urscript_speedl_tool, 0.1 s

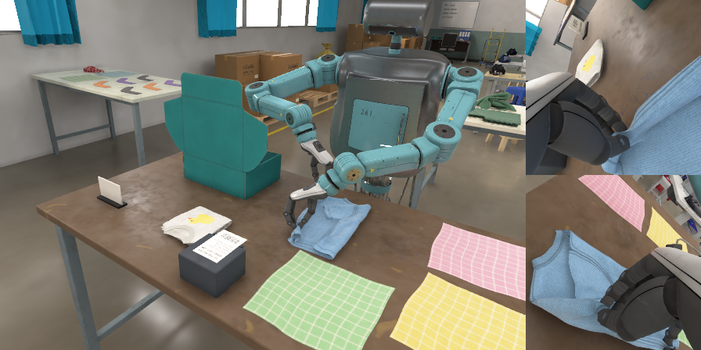R 199 497 1052, -4 100 4, 70 5 -71, 0, tips 16 42 122, 21 56 124, 5 55 124. L 120 558 880, -14 97 -21, 96 9 -26, 0, tips 15 -40 123, 21 -55 124, 4 -56 124. Base. Camera 1395, 1 42 91, 100 -3 0

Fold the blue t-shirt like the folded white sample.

speedl(in_tool([0.028, 0.124, -0.021, 0.12, -0.02, -0.12]), a=5) # right
rq_move(255) # right
set_thumb([0.000, 0.000, 0.000]) # right
set_index([0.000, 0.000, 0.000]) # right
set_middle([0.000, 0.000, 0.000]) # right
speedl(in_tool([-0.017, 0.030, -0.009, 0.06, 0.01, 0.07]), a=5) # left
rq_move(254) # left
set_thumb([0.000, 0.000, 0.000]) # left
set_index([0.000, 0.000, 0.000]) # left
set_middle([0.000, 0.000, 0.000]) # left
set_base([0.000, 0.000, 0.00])
